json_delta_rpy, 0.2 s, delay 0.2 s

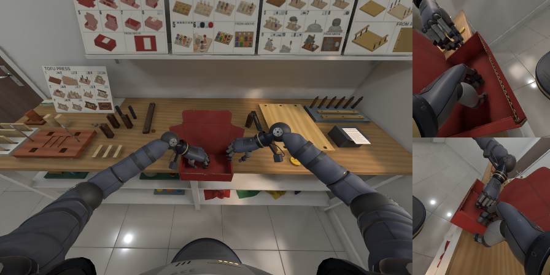R 482 -135 926, 2 16 -99, 7 98 16, 29, tips 15 24 124, 21 69 125, 4 69 124, -12 70 121, -28 71 109. L 484 37 857, 1 -2 -100, -6 100 -2, 24, tips 15 -31 123, 20 -71 125, 4 -69 125, -12 -69 121, -27 -72 110. Base. Head 0 48. Camera 124 0 1472, 67 0 -74, 0 -100 0

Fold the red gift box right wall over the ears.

{"right": {"position": {"x": -24.5, "y": 6.3, "z": 12.0}, "rotation": {"roll": 4.9, "pitch": 0.5, "yaw": -12.6}, "grip": 0.00, "thumb": {"thumb_x": 3.1, "thumb_y": 30.4, "thumb_z": -11.9}, "index": {"index_x": -1.0, "index_y": -15.8, "index_z": -4.9}, "middle": {"middle_x": -0.1, "middle_y": -8.6, "middle_z": -2.3}, "ring": {"ring_x": 0.1, "ring_y": -3.8, "ring_z": 0.1}, "little": {"little_x": -0.1, "little_y": -3.8, "little_z": 0.0}}, "left": {"position": {"x": 0.5, "y": -2.5, "z": 40.3}, "grip": 0.00, "thumb": {"thumb_x": 2.0, "thumb_y": -18.3, "thumb_z": -11.6}, "index": {"index_x": 0.1, "index_y": 11.0, "index_z": -4.1}, "middle": {"middle_x": 0.0, "middle_y": 6.5, "middle_z": -2.4}, "ring": {"ring_x": 0.0, "ring_y": 1.9, "ring_z": 0.0}, "little": {"little_x": -0.2, "little_y": 2.1, "little_z": -0.9}}}
